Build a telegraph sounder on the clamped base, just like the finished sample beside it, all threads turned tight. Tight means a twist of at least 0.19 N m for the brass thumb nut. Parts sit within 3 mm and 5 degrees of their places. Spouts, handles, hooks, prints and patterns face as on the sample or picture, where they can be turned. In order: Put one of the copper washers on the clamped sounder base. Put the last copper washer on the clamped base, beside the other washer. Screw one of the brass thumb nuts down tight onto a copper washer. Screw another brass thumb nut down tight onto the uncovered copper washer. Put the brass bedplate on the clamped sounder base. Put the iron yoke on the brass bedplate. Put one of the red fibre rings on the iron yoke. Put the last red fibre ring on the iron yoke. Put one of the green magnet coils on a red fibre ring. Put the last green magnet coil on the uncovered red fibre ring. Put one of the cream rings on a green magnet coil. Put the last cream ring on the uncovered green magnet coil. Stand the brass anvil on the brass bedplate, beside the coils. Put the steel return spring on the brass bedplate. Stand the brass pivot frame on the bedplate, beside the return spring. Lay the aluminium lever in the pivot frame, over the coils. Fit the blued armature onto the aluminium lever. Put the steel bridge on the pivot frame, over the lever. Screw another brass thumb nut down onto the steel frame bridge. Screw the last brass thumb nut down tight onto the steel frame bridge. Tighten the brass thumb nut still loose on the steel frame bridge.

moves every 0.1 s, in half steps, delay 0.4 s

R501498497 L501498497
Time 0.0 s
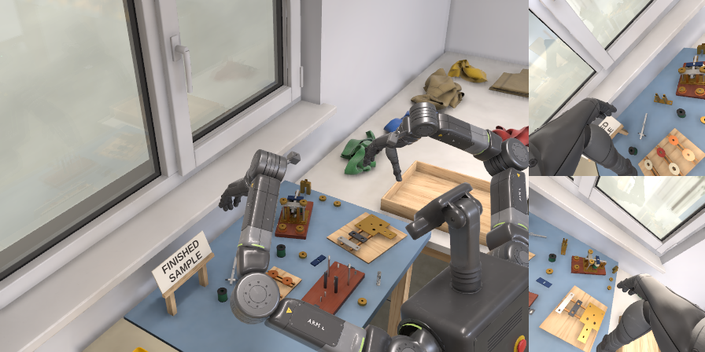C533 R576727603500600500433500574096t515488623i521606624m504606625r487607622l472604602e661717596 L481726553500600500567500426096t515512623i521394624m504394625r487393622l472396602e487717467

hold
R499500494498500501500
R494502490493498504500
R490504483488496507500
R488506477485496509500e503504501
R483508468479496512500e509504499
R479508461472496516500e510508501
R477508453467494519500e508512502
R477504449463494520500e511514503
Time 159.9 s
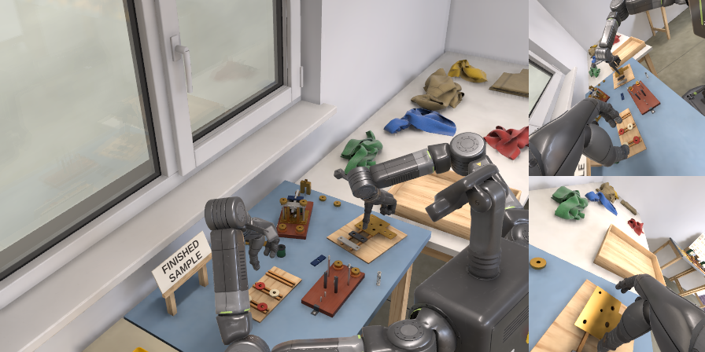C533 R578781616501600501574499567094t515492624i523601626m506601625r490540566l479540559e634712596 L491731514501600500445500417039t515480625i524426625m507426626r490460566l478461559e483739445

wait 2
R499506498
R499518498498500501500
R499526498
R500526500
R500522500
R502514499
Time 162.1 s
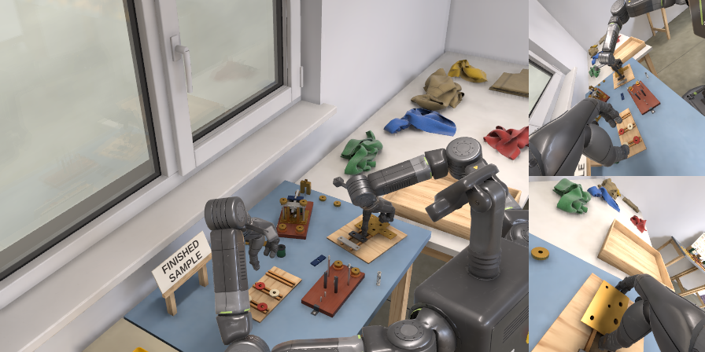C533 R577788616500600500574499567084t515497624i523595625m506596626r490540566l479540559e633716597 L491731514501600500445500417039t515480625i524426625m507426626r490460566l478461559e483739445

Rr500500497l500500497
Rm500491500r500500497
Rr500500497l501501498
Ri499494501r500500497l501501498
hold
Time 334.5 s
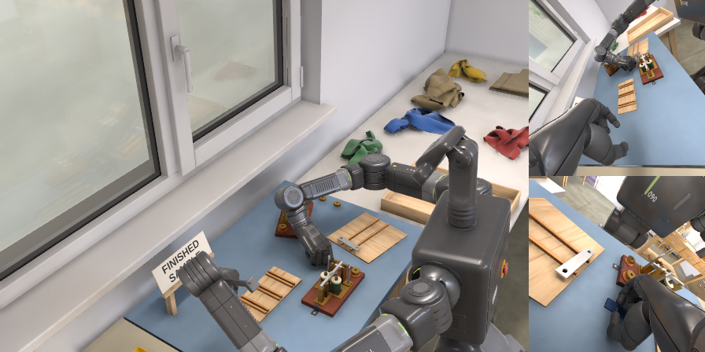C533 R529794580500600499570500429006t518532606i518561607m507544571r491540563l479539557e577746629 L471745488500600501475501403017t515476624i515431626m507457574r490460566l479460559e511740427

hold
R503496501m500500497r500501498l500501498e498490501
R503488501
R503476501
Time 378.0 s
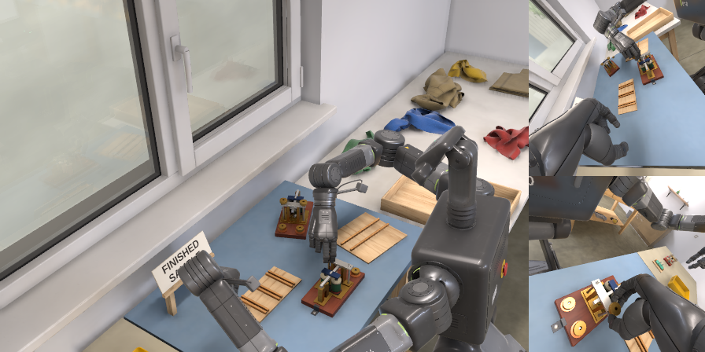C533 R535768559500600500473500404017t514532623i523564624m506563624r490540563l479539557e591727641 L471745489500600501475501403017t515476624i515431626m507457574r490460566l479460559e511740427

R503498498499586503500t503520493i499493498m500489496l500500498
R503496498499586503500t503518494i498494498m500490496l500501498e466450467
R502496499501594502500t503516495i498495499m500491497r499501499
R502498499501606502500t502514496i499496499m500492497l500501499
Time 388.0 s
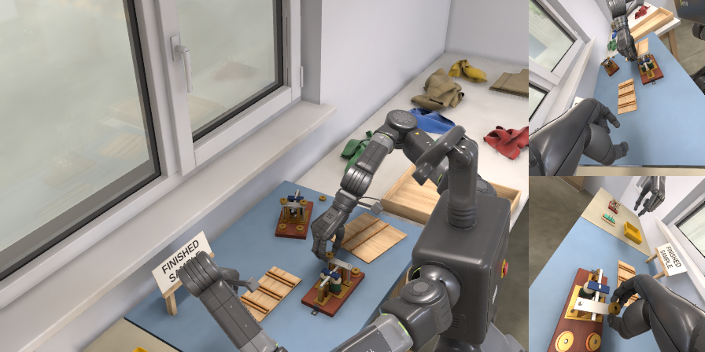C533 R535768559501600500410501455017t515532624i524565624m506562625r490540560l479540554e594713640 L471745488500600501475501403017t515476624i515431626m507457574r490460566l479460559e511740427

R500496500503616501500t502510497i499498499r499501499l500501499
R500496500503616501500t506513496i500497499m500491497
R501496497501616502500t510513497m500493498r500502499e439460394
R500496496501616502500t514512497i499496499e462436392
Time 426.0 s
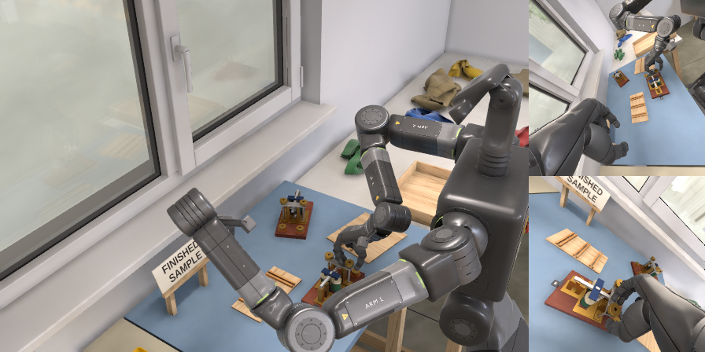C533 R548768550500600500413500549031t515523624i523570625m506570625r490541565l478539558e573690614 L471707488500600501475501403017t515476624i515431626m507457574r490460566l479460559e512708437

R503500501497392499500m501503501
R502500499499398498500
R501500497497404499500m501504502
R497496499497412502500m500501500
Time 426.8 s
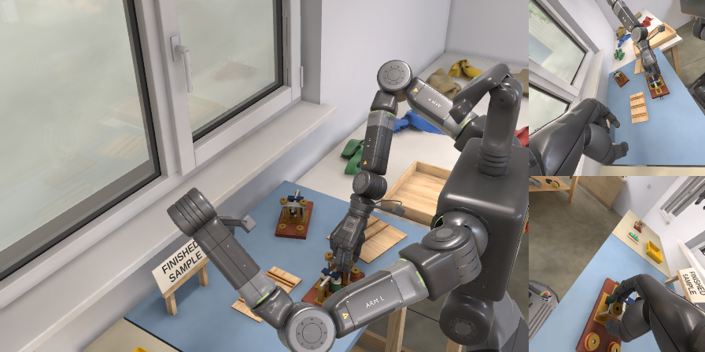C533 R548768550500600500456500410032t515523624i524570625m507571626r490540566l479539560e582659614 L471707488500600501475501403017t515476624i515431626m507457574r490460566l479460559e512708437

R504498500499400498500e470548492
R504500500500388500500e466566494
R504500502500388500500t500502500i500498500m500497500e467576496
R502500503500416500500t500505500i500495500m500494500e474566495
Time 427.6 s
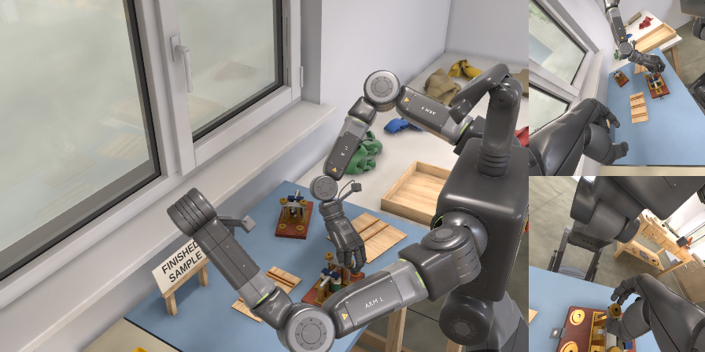C533 R548768550500600500568500427029t516525624i524569625m506568626r490540566l479539560e571672606 L471707488500600501475501403017t515476624i515431626m507457574r490460566l479460559e512707437

R503502501498598501500t501513497i499494498m499493497r500500497l500500497
R504500500498614501500t503519494i498491497m499490496
R504500500498618501500i498491497m499489496r500500497l501500497
R504498495497618499500i498490497m500489496r500500497
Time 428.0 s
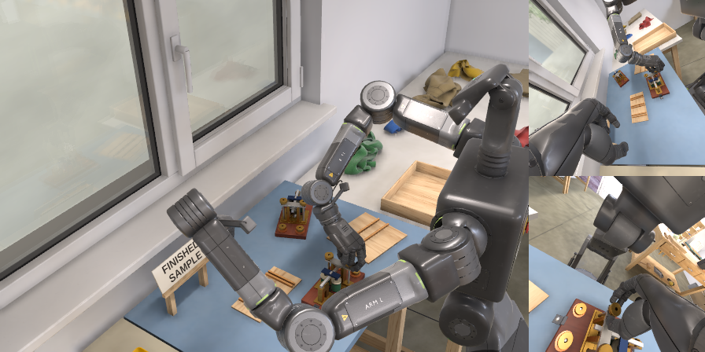C533 R548768550500600501567501426021t515528624i524564625m506565625r490540566l479539560e575679614 L471707488500600501475501403017t515476624i515431626m507457574r490460566l479460559e512707437

R504496495497616499500r500500497l501501498
R503496498498592501500t502516495i499492498m500492497r500500497l500500498
R503496501499564503500t502516496i499494499m500493498r500500497l500500498e488452449
R504498502499550503500t502514496i499495499m500494498l500500498
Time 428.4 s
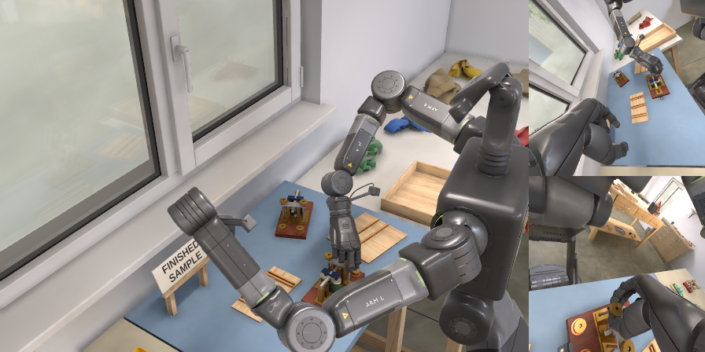C533 R548768550500600501494501400017t514532623i523563625m506563625r490540562l479540556e583668620 L471707489500600501475501403017t515476624i515431626m507457574r490460566l479460559e512707437

R504498502500548500500t502513496i500497499m500495498r500501498l500501498e493490481
R503498501500548500500t502509498i500498499m500497499e490496480
R500498500500568500500t501507498l500501499e486512492
R500498500501594502500t502506499i499498500r499501499l500501499e479544508
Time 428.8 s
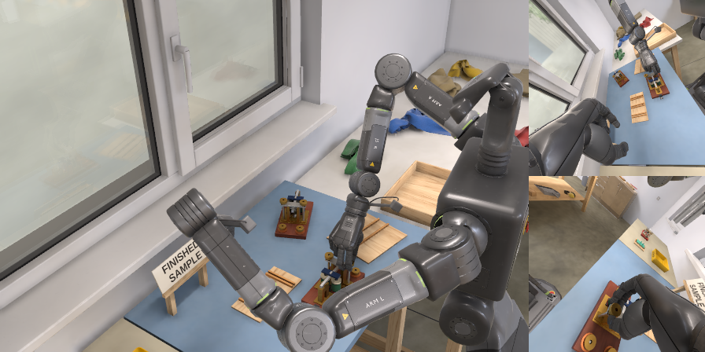C533 R548768549500600499439500421017t514529624i523561625m506562625r491540559l479540553e580655609 L471707488500600501475501403017t515476624i515431626m507457574r490460566l479460559e512707437

R501498502503612501500i500499500e471584522
R503500505502616499500t503509498r500502499e466622525
R503500510502616499500t503503500i500502500m499496498r500500504l501499504e465654516
R505502513502618499500t503503500m498493497r500499510l501497508e463648485
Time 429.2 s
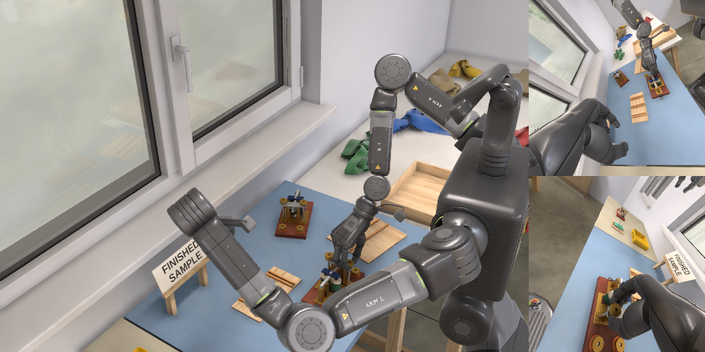C533 R548768549500600499407499464020t512528624i523561625m507565626r490541557l478541551e578659608 L471707488500600501475501403017t515476624i515431626m507457574r490460566l479460559e512707437

R507504519503620498500m496490496e461604454
R512504523505618497500t500498500i500503500m495490496l500499504e463562438
R516504528505600497500t499493500i500507500m493495495e475544450
R522502529506574494500e489546474
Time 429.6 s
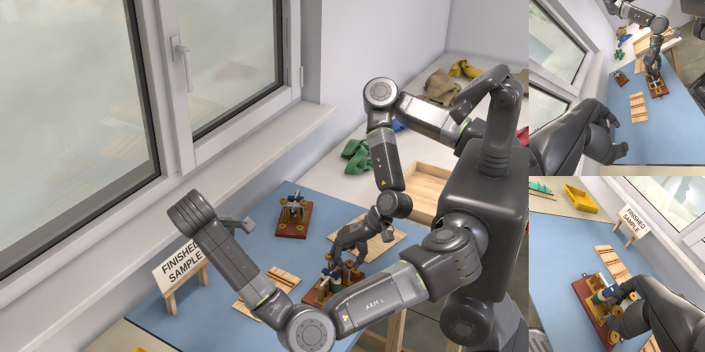C533 R547767547499600498406500533021t515531624i523562625m511571628r490541559l479541554e570686610 L471707487500600501476501403017t515476624i515431626m507457574r490460566l479460559e512707437

R518500519502542499500m495499498e496540486
Rt500498500m498502501
Rm500504502
Rm501503502
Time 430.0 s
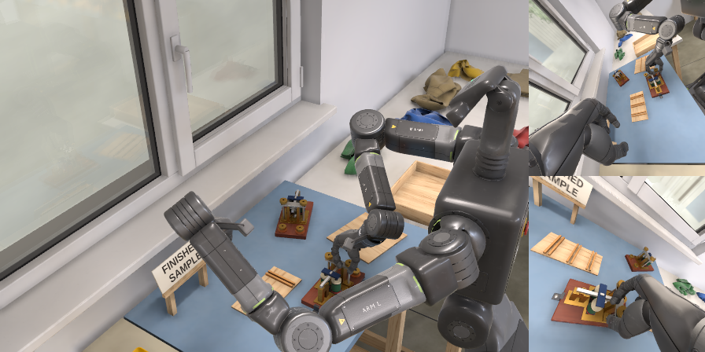C533 R547768549500600500452500588025t515527624i523566625m508567624r490540566l479539559e566697602 L470707487500600501476501403017t515476624i515431626m507457574r490460566l479460559e511707437

hold
hold
Ri501501501
hold
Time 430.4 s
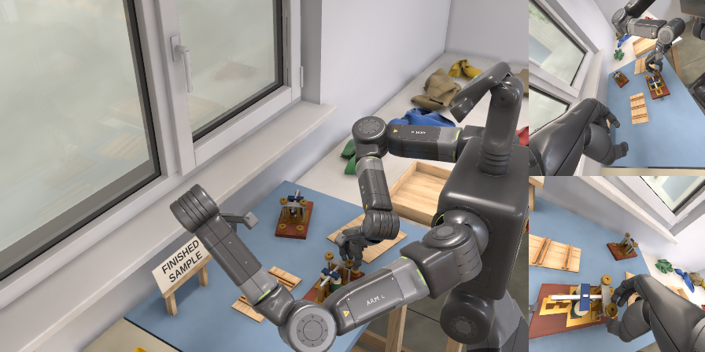C533 R549768550500600500463500593030t515524624i523569625m505569625r490540566l479539559e566700600 L471707489500600501475501403017t515476624i515431626m507457574r490460566l479460559e512707437

hold
R503500501
hold
hold
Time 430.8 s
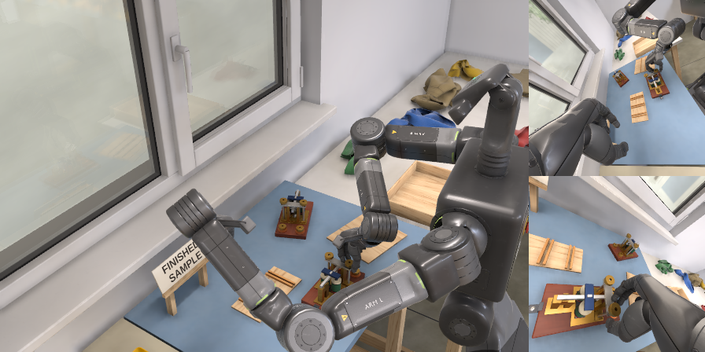C533 R549768550500600500463500593031t515524624i524569625m506570625r490540566l479539559e566700601 L471707489500600501475501403017t515476624i515431626m507457574r490460566l479460559e512707437

Ri500501500
hold
R501500502498496501500
R501502502500482500500
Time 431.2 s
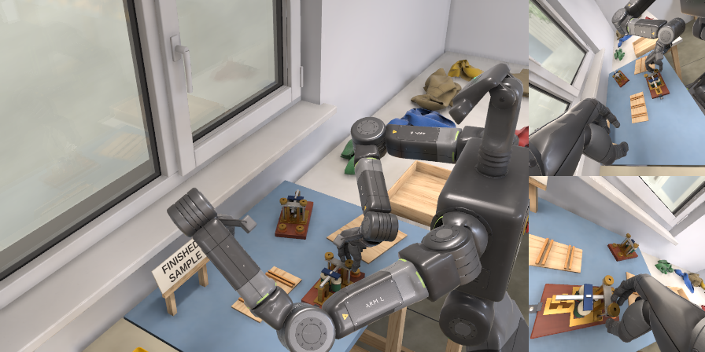C533 R549768550500600500463500593031t515524624i524569626m506570625r490540566l479539559e566700601 L471707488500600501475501403017t515476624i515431626m507457574r490460566l479460559e512707437

R500502500500470500500i500502500
R502502499499466498500
R500502500497452499500
R500502500497422499500e520458537
R502502499499398498500
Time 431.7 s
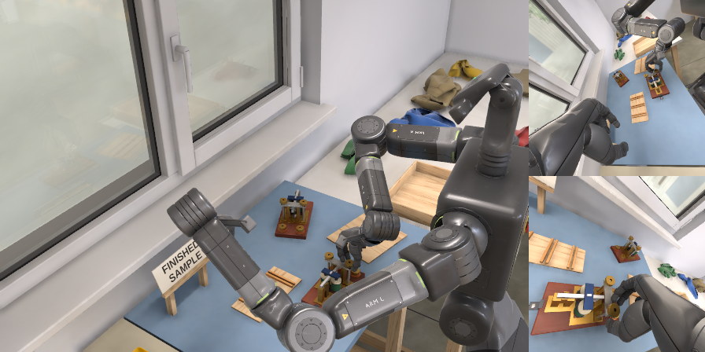C533 R548768550500600501453499588031t515524624i523570625m506570625r490540566l479539559e566698602 L471707488500600501475501403017t515476624i515431626m507457574r490460566l479460559e512707437

R504502500499386498500i501501501e558486586
R501502495497382499500i501500501m501502500e576504601
R503504498498382501500e576480590
R504502500498384501500i500499500
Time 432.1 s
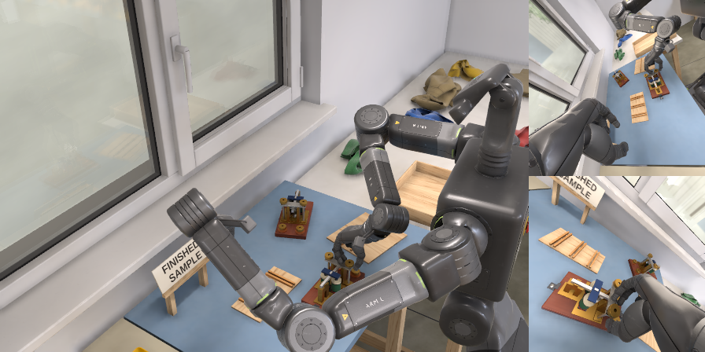C533 R548768551500600501416500555031t515524624i523571625m505568625r490540566l479539559e570690610 L471707489500600501475501403017t515476624i515431626m507457574r490460566l479460559e512708437

R504500500499388498500m501504502e548428534
R503500498497392499500m501505502e520402498
R503500498497402499500m501506503
R502500499497410499500
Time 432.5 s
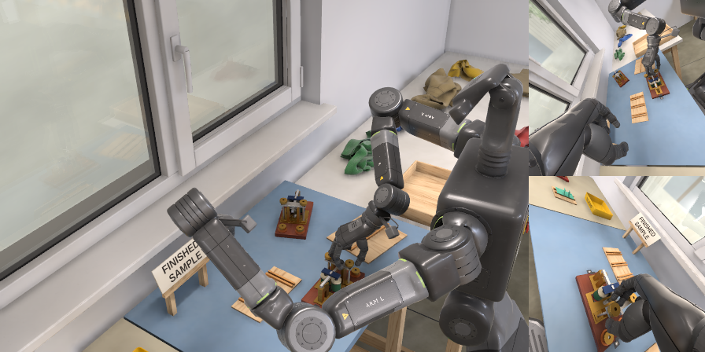C533 R548768550500600501403500476030t515524624i524571626m506567624r490540566l479539559e584686627 L471707489500600501475501403017t515476624i515431626m507457574r490460566l479460559e512707437

R498496501498416501500m500499500
R499494503498426501500e465440418
R504496502500434500500e477482453
R508500505501434497500
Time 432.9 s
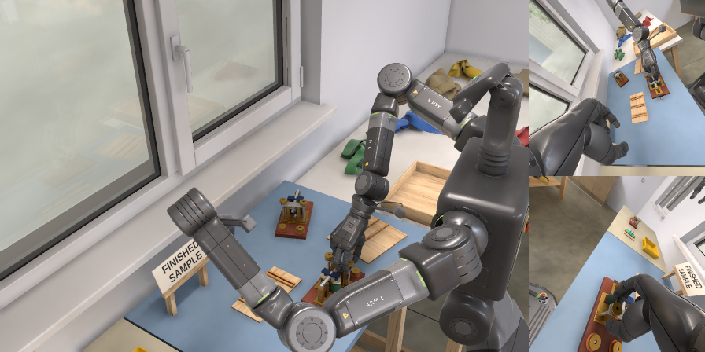C533 R548769550500600500450500414033t515524624i524570626m507572626r490540566l479539559e584665620 L471707488500600501475501403017t515476624i515431626m507457574r490460566l479460559e512707437

R505498501499418498500e474520476
R503498498498398501500e472544491
R504500500500390500500e468566498
R504500502502390499500t500502500i500496500m500497500e467576496
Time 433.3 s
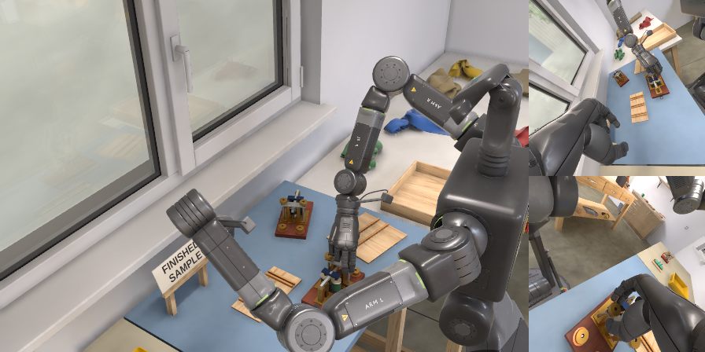C533 R548768550500600500491500400032t515524624i524570626m507570626r490540566l479539559e578657607 L471707488500600501475501403017t515476624i515431626m507457574r490460566l479460559e512708437

R501498502502416499500t498500500i500494500m500494500e475566496
R499498498500448500500t496500500i500494500m500494500e485546498
R500498496498492501500t494503499i500498499m500498499e501526513
R500498496499528503500t494512497i499495498m499495497r500500498l500500499e515510529
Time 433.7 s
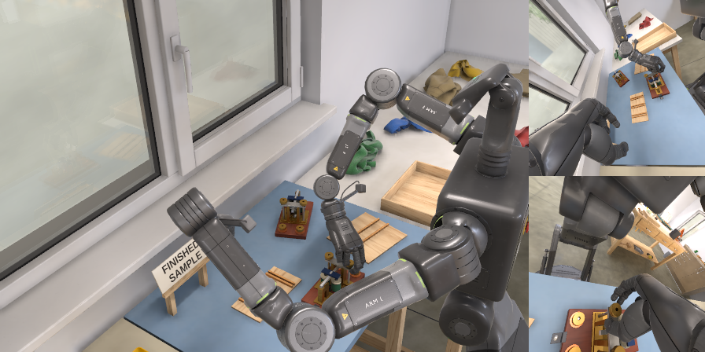C533 R549768550501600500562500421031t519523624i524569626m507570626r490540566l479539559e572669606 L471707489500600501475501403017t515476624i515431626m507457574r490460566l479460559e512708437

R501498497499568503500t495522494i498491497m499490496r500500497l501500497
R501498497498598501500t497529490i498487496m499486494r500500497
R501496497497614502500r500500497l501501497
R498494497498618504500t498518493m500487495r500500497
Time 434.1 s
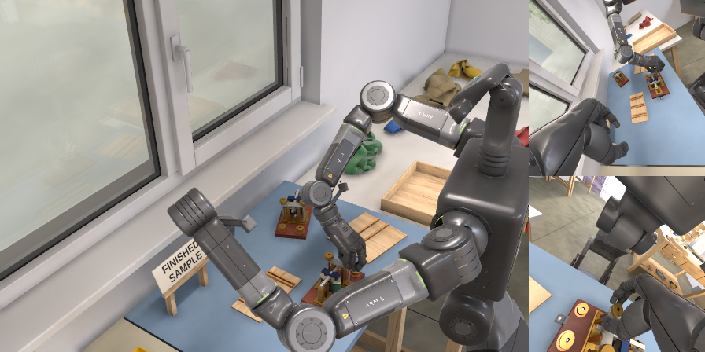C533 R548769551501600501571500430023t521526624i524563625m507566625r490540566l479539559e572675609 L471707488500600501475501403017t515476624i515431626m507457574r490460566l479460559e512708437

R496494498499620503500t498517493i499492497m500488496r500500497l500500498
R495492496498620501500t498514495i499493498m499490497r500500497l500500498
R495492499498620501500t498512496i499495498m499492497l500500498
R493490500499620503500t498510497i499497499m499494498r500501497l500501498e487460454
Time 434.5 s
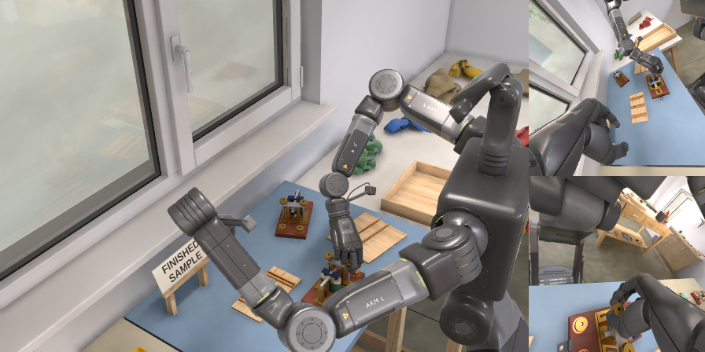C533 R549769550501600501505501400012t520535622i523560624m506564624r490540562l479540555e580668617 L471707489500600501475501403017t515476624i515431626m507457574r490460566l479460559e512707437

R493492504500620504500t497508498i499498500m500496499l500501498e484502481
R498494508502618503500t497508498i500500501m500498499e481550511
R499496510503618501500t497508498i500501500m500499499r500501499l500501499e475594524
R501498513503614498500t499505499m500499499e471628522
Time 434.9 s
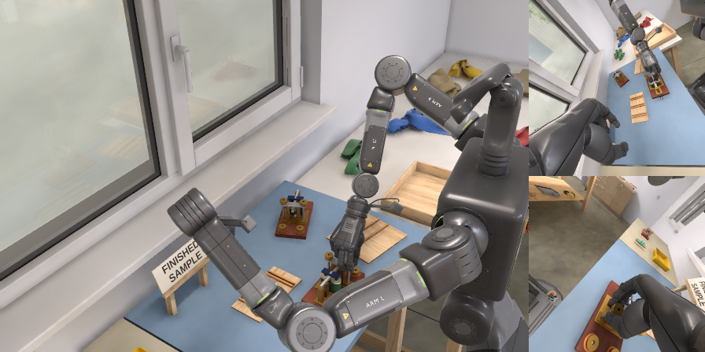C533 R549769549501600499429500429014t520531624i523558624m506561625r490541558l479540553e580657610 L471707488500600501475501403017t515476624i515431626m507457574r490460566l479460559e512707437

R505500516503616498500t497502500i501504501m500497499r500500504l501499504e463630496
R507502519503618498500r500498509l501498508e457602458
R510502520505620497500t497501500m497492498e455574440
R514502524506618494500t499498500i500503500m495493497e465566442
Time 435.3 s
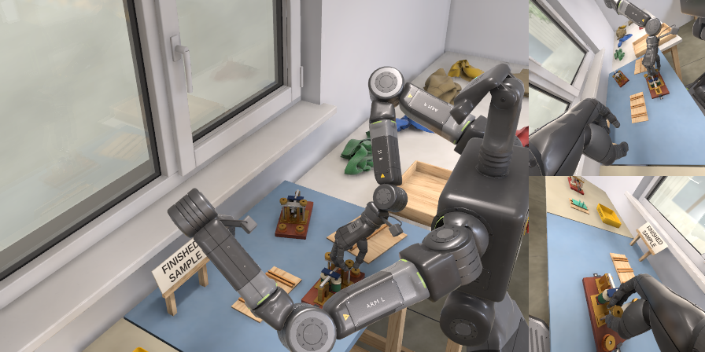C533 R547768548499600498400499503019t517529624i523559624m507568626r490542557l478541551e575674613 L471707488500600501476501403017t515476624i515431626m507457574r490460566l479460559e512707437

R521502527506600494500t500493500i500508500m494497497e477554453
R527504530506574494500i500507500e490554476
R528504523505526497500m495501498e498532492
R515502510503482498500m498502500
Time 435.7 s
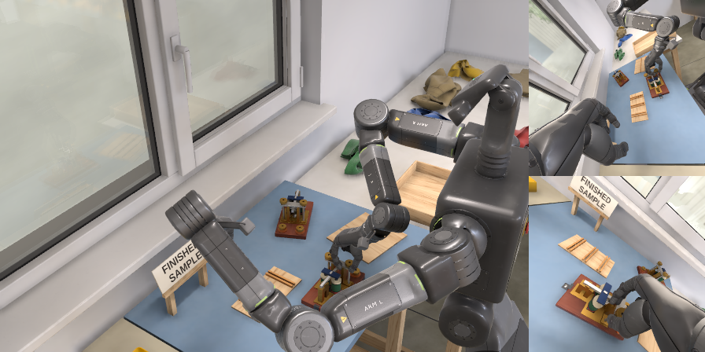C533 R545768546498600496433501574020t515531624i524563625m512569627r490540565l479539559e566692603 L470707487500600501476501403017t515476624i515431626m507457574r490460566l479460559e512707437

R505502501502438496500i500504501m501503501
R502502499502406496500m502503502
R504502500502388496500e541466569
R508502502502384499500i500503501e558478586
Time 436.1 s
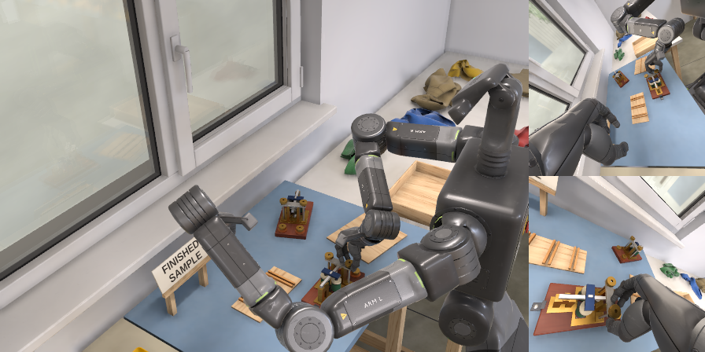C533 R548768550498600499452500588028t515524624i524568625m505567624r490540566l479539559e566697602 L472706490500600500475500403017t515476624i515431626m507457574r490460566l479460559e512707437

R510502506500382500500
R509502507500384500500i500499500m500503501
R508502505502384499500e562438554
R508500502501386497500m500505502e544416527
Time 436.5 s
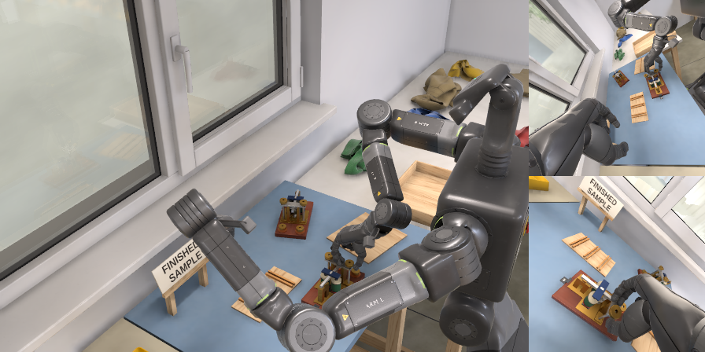C533 R547768549500600500406500533030t515524624i524571626m506568624r490540566l479539559e574690615 L471707488500600501475501403017t515476624i515431626m507457574r490460566l479460559e512708437

R507500500499394498500e514400485
R504500500497402499500m501506503
R505500501499408498500m501500500
R504496502500410500500m500498499e463424410
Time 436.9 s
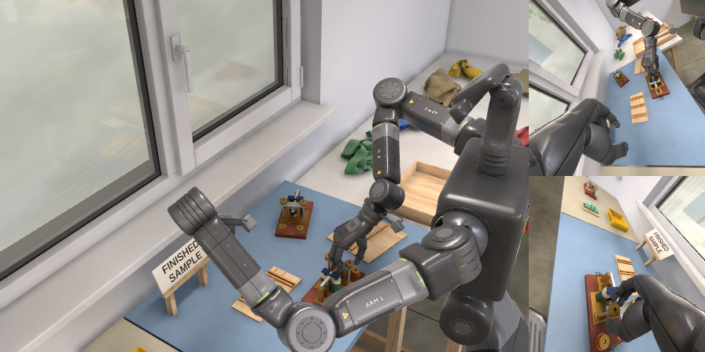C533 R548768550500600501412500453030t515524624i524570626m506567624r490540566l479539559e586678626 L471707489500600501475501403017t515476624i515431626m507457574r490460566l479460559e512708437

R505494501498408501500e466462427
R508498502499400498500e469500456
R508498502501392497500e468532477
R507500503502386499500e467556492
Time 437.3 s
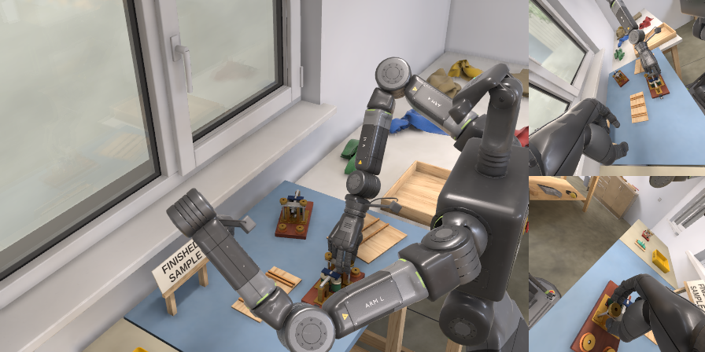C533 R547768549499600500462500407032t515524624i524570626m507571626r490540566l479539559e581659612 L471707488500600501475501403017t515476624i515431626m507457574r490460566l479460559e512707437

R504500502502386499500i500498500m500499500e466576497
R504500502502406499500t499500500i500494500m500495500e471576498
R500498500500430500500t497500500i500494500e479560496
R501498497498460501500i500495500m500495500
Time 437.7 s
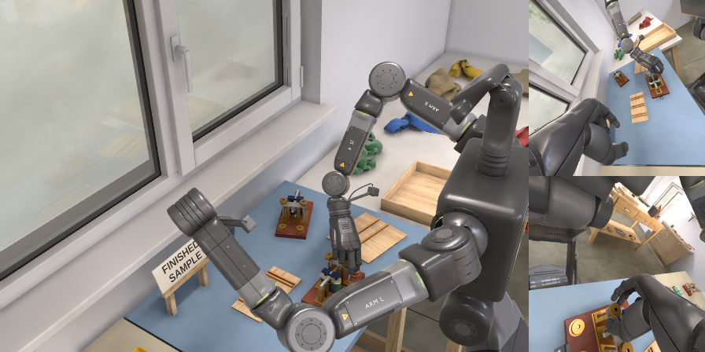C533 R548768550500600500537500407032t516524624i524570626m506570625r490540566l479539559e574663606 L471707489500600501475501403017t515476624i515431626m507457574r490460566l479460559e512707437

Rt494503499i500498499m500499499
Rt494513497i499494498m500494497r500501498l500500498
Rt495524493i498490496m499489495r500500497
Rt495528490i498488495m499486494r500500497l500500497
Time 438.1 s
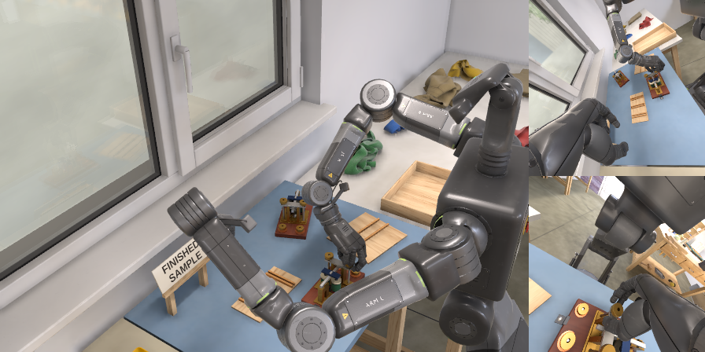C533 R549768551500600501579500438025t523525624i524564626m506566626r490540566l479539559e570675606 L471707489500600501475501403017t515476624i515431626m507457574r490460566l479460559e512708437

R500496496498500501500t495519492m500488495r500500497
Rt495514495i499489497m500487495r500500497l501501498
R499494494498514501500t494512496i499490497r500500497l501501498e510510520
R499494494498534501500t494510497i499491498m500488496r500500497l500501498e522524545
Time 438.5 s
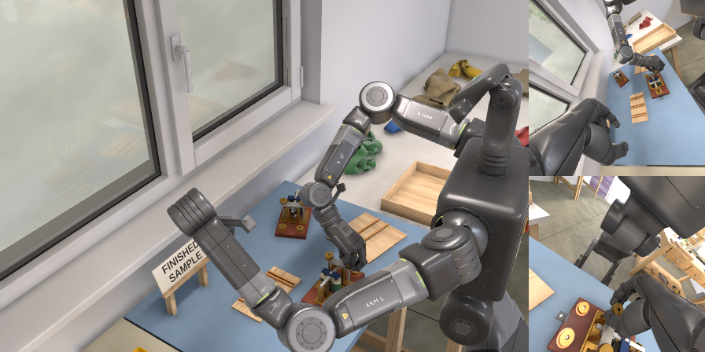C533 R549769551500600501580500439009t524537621i523560624m505564624r490540563l479539557e570675606 L471707488500600501475501403017t515476624i515431626m507457574r490460566l479460559e512708437

R499494494497566502500t494508497i499494498m500491497l500500498e541536573
R499494494497596502500t494504499i499496499m500493498r499501498l500500498e557512580
R497494495497614502500t494501500i499498499m499495498l500501498
R495494496499618503500t495498501i499500500m499496498r500501498
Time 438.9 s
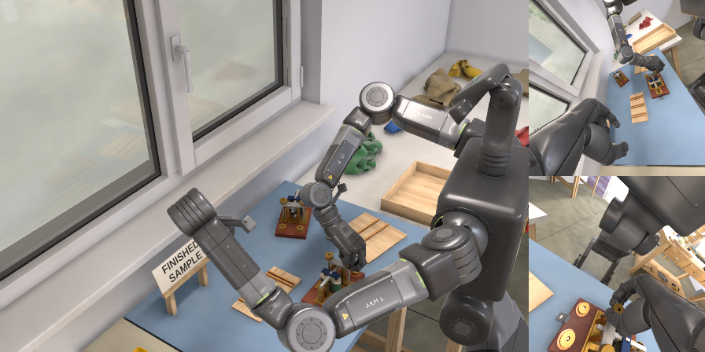C533 R549769551501600502569501428009t523537622i524558624m506564625r491540559l479540554e572678610 L471707488500600501475501403017t515476624i515431626m507457574r490460566l479460559e512708437

R494496494499618503500t497498500i500501500m499496498r500501499l500501499
R494496494497614502500r500502500
R496494500497596502500t498501500
R499492503498568501500t500508498i499498499e489442446
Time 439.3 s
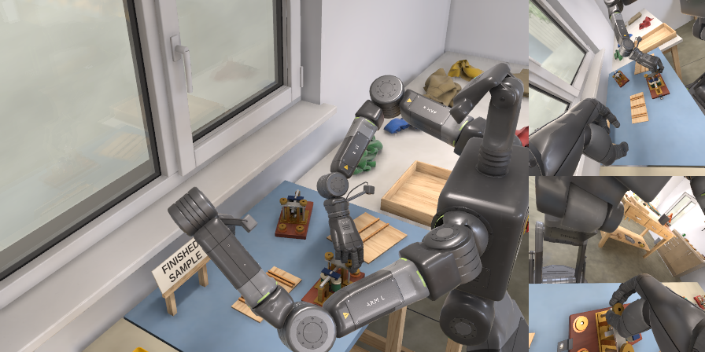C533 R549769550501600501509501400013t521534623i524559625m506565626r490541557l479541552e582674622 L472706489500600501475501403017t515476624i515431626m507457574r490460566l479460559e512708437

R500494504499548503500t501513496i499495499m500497499r500500499e493472469
R500496504501542502500e495486480
R500496504501542502500t501514496i499493498m500495499
R501496502501542502500t500512497r500501499e493496488
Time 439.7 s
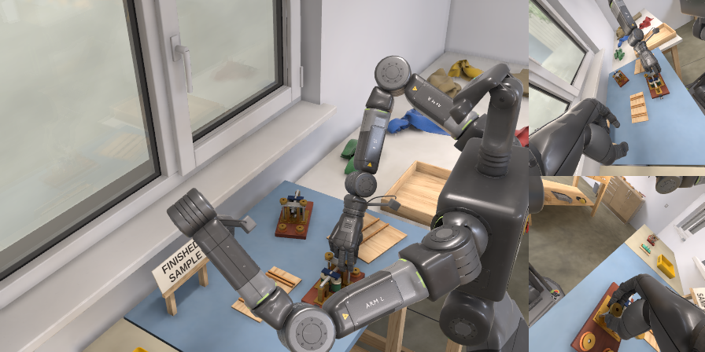C533 R548769549501600500446500416018t520529624i524561625m506563624r490543557l478542551e581657611 L471707488500600501475501403017t515476624i515431626m507457574r490460566l479460559e512707437

R498496501499564503500t500511497e488512495
R498496501498594501500t500509498i498493498m500496499e482544513
R500498504500612500500t499508498i498496499e474584523
R502498508502616499500t498507498i499499500e469626526
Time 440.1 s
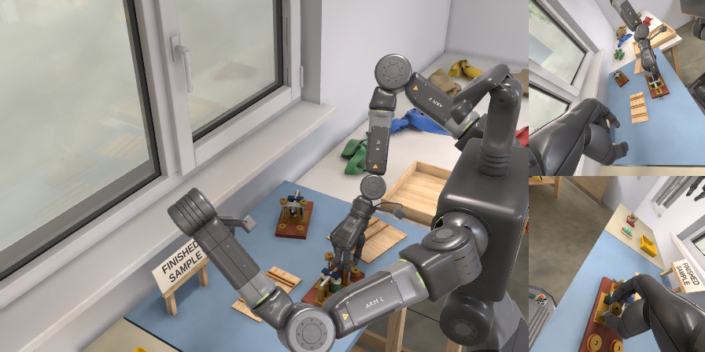C533 R548769550500600500423500436016t521531623i524561625m506563625r490543556l478542551e579655607 L471707488500600501475501403017t515476624i515431626m507457574r490460566l479460559e512707437

R504500511502618499500t495505499m499494498e466654513
R506502515502620496500t495503499i501501500r500499501l500500501e465650488
R510504520504620495500t495499501i501505501m497494498r500497509l501498508e461608451
R514504524504620495500t497496501i501507501m495494497e464566440
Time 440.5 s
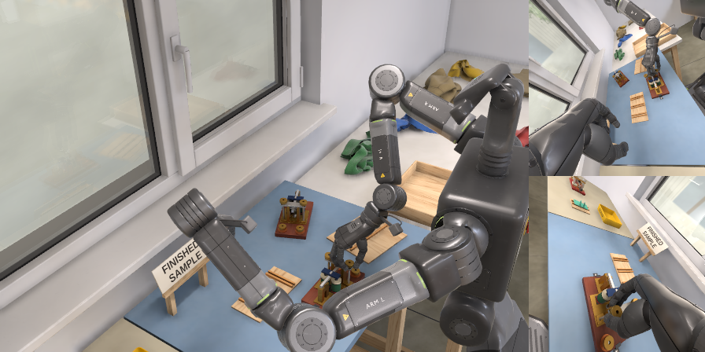C533 R547768548499600498400499503018t520530624i522557624m508568627r490543556l478542551e574671611 L471707488500600501476501403017t515476624i515431626m507457574r490460566l479460559e512707437

R521504527504598495500t499491501i500511501m494499497e477544453
R526504529506574494500i500508500m492500496l500500502e486534469
R526504524502528496500t501496500r500500502l500499501e496516489
R509502504501482497500i500504500m499503500
